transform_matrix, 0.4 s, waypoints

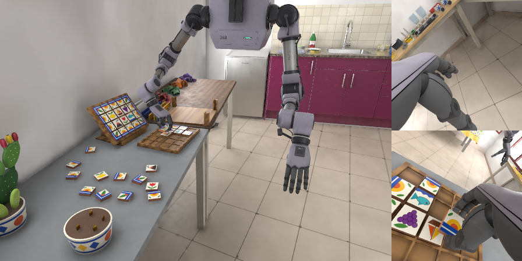R 241 -344 76, 0 0 -100, 15 99 0, 43, tips 15 18 124, 23 76 125, 5 76 125, -12 43 56, -28 39 51. L 518 346 83, 0 0 -100, -100 0 0, 96, tips 15 12 123, 26 -105 124, 5 -106 125, -16 -106 122, -40 -102 103. Base. Camera 1428 362 676, -83 -36 -41, -39 92 -2
right matrix: -0.989 0.147 0.004 0.241 0.147 0.989 0.001 -0.344 -0.004 0.002 -1.000 0.076; gripper: 0.043; thumb: 0.015 0.018 0.124; index: 0.023 0.076 0.125; middle: 0.005 0.076 0.125; ring: -0.012 0.043 0.056; little: -0.028 0.039 0.051
left matrix: 0.001 -1.000 0.000 0.518 -1.000 -0.001 -0.002 0.346 0.002 0.000 -1.000 0.083; gripper: 0.096; thumb: 0.015 0.012 0.123; index: 0.026 -0.105 0.124; middle: 0.005 -0.106 0.125; ring: -0.016 -0.106 0.122; little: -0.040 -0.102 0.103
base: 0.000 0.000 0.000

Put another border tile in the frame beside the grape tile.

right matrix: -1.000 0.018 0.000 0.172 0.018 1.000 -0.005 -0.401 0.000 -0.005 -1.000 0.065; gripper: 0.028; thumb: 0.016 0.032 0.122; index: 0.022 0.068 0.124; middle: 0.005 0.068 0.123; little: -0.027 0.039 0.051
left matrix: 0.001 -1.000 0.001 0.518 -1.000 -0.001 0.000 0.346 0.000 -0.001 -1.000 0.083
